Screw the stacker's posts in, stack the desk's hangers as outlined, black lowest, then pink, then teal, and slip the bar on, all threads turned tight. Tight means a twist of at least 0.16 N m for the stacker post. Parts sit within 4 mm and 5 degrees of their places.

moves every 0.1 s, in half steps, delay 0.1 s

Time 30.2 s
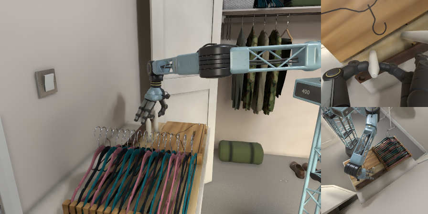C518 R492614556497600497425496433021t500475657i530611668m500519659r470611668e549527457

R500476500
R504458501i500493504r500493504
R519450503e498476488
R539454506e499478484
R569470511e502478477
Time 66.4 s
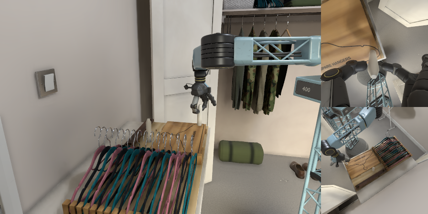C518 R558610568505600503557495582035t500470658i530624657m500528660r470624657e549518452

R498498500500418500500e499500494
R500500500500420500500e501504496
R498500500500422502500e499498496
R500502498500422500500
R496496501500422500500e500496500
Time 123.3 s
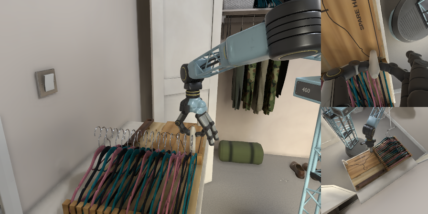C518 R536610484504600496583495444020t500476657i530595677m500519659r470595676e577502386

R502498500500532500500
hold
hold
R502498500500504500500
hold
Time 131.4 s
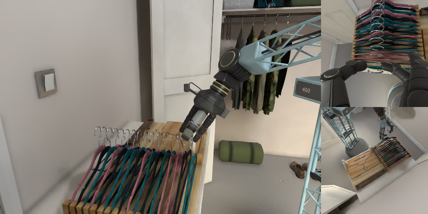C518 R520582423445583491525527593035t500469658i530600675m500527660r470600675e633485349

R498374500e536414523
R502374512e533420527
R509390543e513426532
R517414580500498498500e482434541
R524452614e451446548
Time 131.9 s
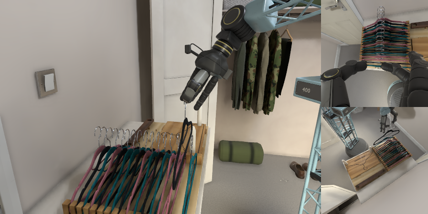C518 R521551426445583491525527593035t500469658i530600675m500527661r470600675e641464355

R531482629499500496500e430456556
R534498634499500496500e415464562
R532500637e410466569
R532502637500500498500e407468578
R534500632499500496500e410470583
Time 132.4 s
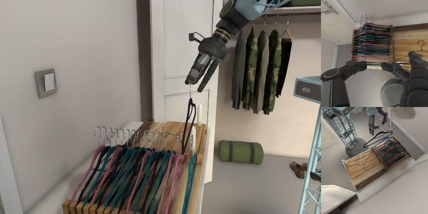C518 R529545459447584490524527593035t500469658i530600675m500527661r470600675e623452371

R543500629e417472588
R555500625499498494500e424472593
R572500618499498492500e436470593
R582500608499498492500e446470592
R574510597e446480592
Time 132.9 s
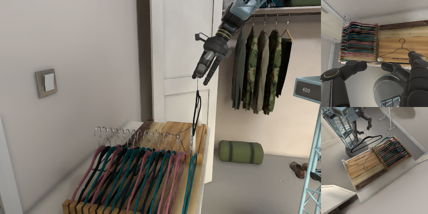C518 R543545492450586488524527593035t500469658i530600675m500527661r470600675e601443395

R556520594499500496500e442490592
R537532591e438502595
R526534587e440510593
R506532574502500498500e446518578
R469522558501500496500e458524551
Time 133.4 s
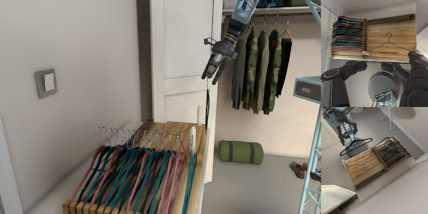C518 R557551516452587487524528593035t500469658i530600675m500527661r470600675e586441421

R431514539498502488500e461536524
R407512529496506474500e457554507
R395518527495506466500e447570509
R393530525494508464500e440580520
R397542525495508466500e440586528
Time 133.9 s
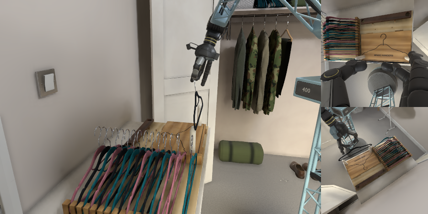C518 R540556528467593485531526592035t500469658i530600675m500527661r470600675e574453430

R407554523497510470500e444588531
R416570520500510476500e450590530
R428582516503508481500e457588525
R441592514505506483500e463586522
R455600509506506485500e469584519
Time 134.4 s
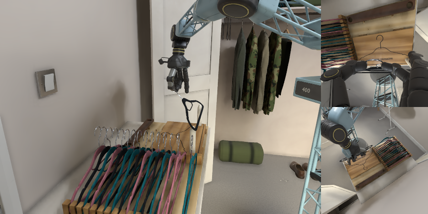C518 R516572534492598485544517588035t500469658i530600675m500527661r470600675e559477438

R467604507504504487500e474582516
R479608505503502491500e478578516
R488608504503502495500e483572509
R492608501504502499500e487568506
R494604501506502501500e491564497
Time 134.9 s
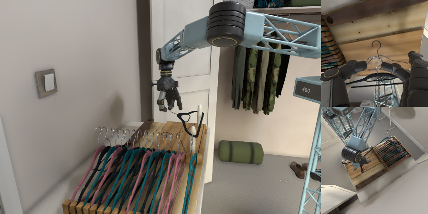C518 R509600536504599488549509587034t500469658i530600675m500527661r470600675e552499443

R494594501510502500500e494558491
R494578499512502502500e499550480
R496562499513502504500e500542478
R498542498511502502500e502530477
R498518500e502514488
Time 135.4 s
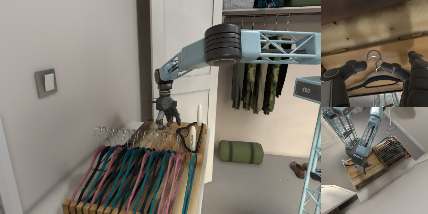C518 R507623536503600496550502587034t500469658i530600675m500527660r470600675e551513441

R500504500502500502500e501504494
Re500502498
R500498500
hold
R500500500
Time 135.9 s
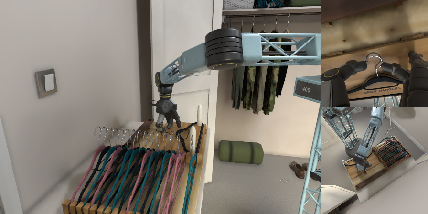C518 R507626536503600498550500587034t500469658i530600675m500527660r470600675e551516439

R502500498
R501500496
hold
hold
hold
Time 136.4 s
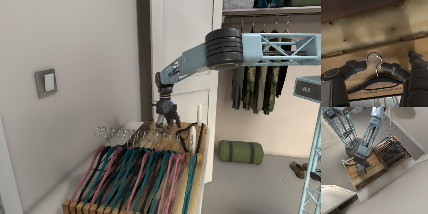C518 R507626536503600498550500586034t500469658i530600675m500527661r470600675e551516439

Rt500504499m500494498
Rt500501500m500499500
Rt500499500m500501500
hold
Rt500498500m500502500
Rt500498500m500502500
Rt500495500i500502499m500505500r500502499
Rt500496500i500513492m500505500r500513492
Ri500518488r500518488
Rt500499500i500517488r500517488
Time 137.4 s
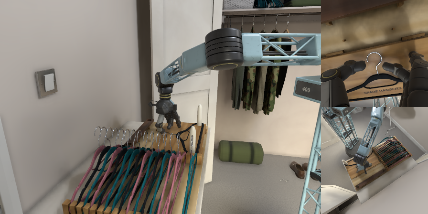C518 R507626536503600498550500586043t500465658i530604673m500532661r470604673e551516439

R500486500t500498500i500512491m500502500r500512491
R500460500t500499501i500508494m500502500r500508494
R501430494t500497504m500503503e506460485
R501404482501498504500t500498503i500503497m500503504r500502498e511442470
R501396457501496508500t500497504m500503504r500502498e521430444
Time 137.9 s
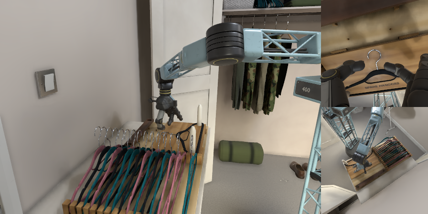C518 R507618535502600498550500586049t500463659i530623659m500535661r470623659e552511437

R502402427502496512500e534420420
R502418398501494516500r500503497e545424402
R502426384501492520500e557428389
R503432382501492520500e565434388
R503436380501494520500r500504496e572434395
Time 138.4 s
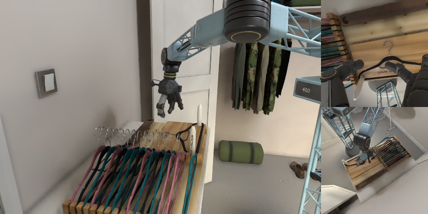C518 R507594515489599500546505589055t500460664i530625657m500538665r470622659e562491415

R503436380501494520500e579436400
R505438380499494520500e586442403
R503444378500494522500e591448408
R502454376500494522500e593456414
R502466374500494522500e596466418
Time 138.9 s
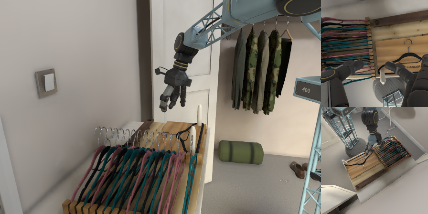C518 R507578483469595500539513591055t500460663i530625657m500538665r470622659e583475388

R504478372498494523500e596480420
R504490372498494523500e595492424
R502502372498494523500e593504426
R502510376498496523500e590516431
R504516386497496521500e583524438
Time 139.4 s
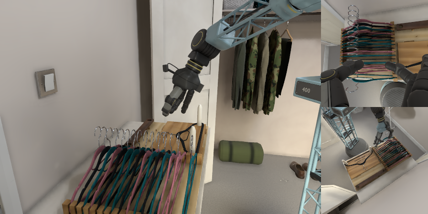C518 R507573449451587497530521593055t500460663i530625657m500538665r470622659e609471367

R503514404497496519500e571526448
R501512429498498514500e553522463
R499506456497500509500e533514476
R501502480499500504500e516508489
hold
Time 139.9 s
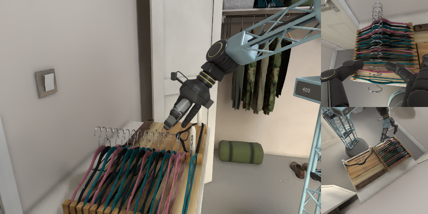C518 R507576427439579494525526593055t500460663i530625657m500538665r470622659e625476355

hold
hold
hold
R488518504t500501499m500499500r500503498
R477534506t500503499i500497503m500495499r500501499
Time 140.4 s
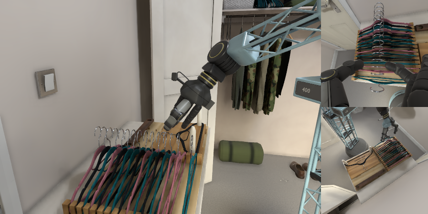C518 R507576426438578494525527593055t500460663i530625657m500538665r470622659e626476355

R467544507t500501498i500500501m500499498r500502498
R469542507t500503496m500499498e462542504
R473538506t500501500m500498500r500499500e468540503
R479532505t500499500m500500498r500501499e476534502
R486518504t500502498i500501499m500497497r500501499
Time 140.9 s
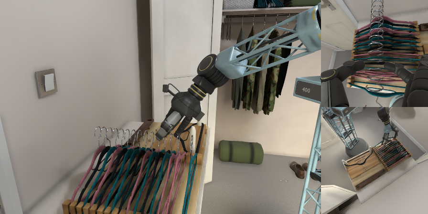C518 R499587428438579494525526593049t500463661i530624658m500535664r470623658e617485356

Rt500506497m500494497
Rt500504498m500497498
Rm500497499
R500500500t500501500m500496500
Rt500503500m500496500
Rt500502500m500499500
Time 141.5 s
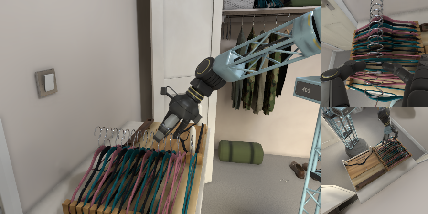C518 R498588428438578494525527593039t500467658i530623659m500529660r470624657e616488356

Rt500504499i500500499m500497498r500498502
Rt500506498i500497503m500493497r500493506
Rt500507498i500493505m500490496r500493506
Ri500492506r500492506
Ri500492506r500492506
